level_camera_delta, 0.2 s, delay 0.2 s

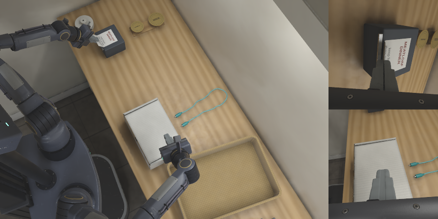R 43 1342 404, -31 62 72, 92 0 39, 0. L -297 1469 931, 53 79 31, 69 -61 39, 0. Base. Camera 1571, 2 93 36, 100 -2 0

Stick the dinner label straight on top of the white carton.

R500500500500500500500 L499461499503500495500 B500500500
